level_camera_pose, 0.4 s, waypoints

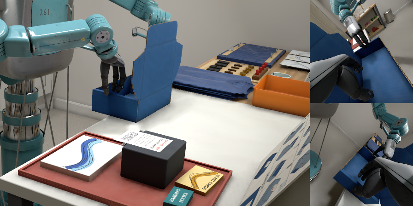R -100 394 1259, 0 100 -1, 48 1 88, 30, tips 16 24 124, 21 69 125, 4 69 125. L 9 397 1390, 0 100 0, 10 0 100, 65, tips 15 -7 124, 21 -87 125, 4 -87 125. Base. Camera 1281, 3 32 95, 100 -9 0
R475599565500600499548501588030t500500500i500500500m500500500 L502599598500600500510500600065t500500500i500500500m500500500 B500500500

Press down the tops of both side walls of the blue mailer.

R475595564500600499548501588030t499499500i500499500 L502597599500600500510500600064m500501499
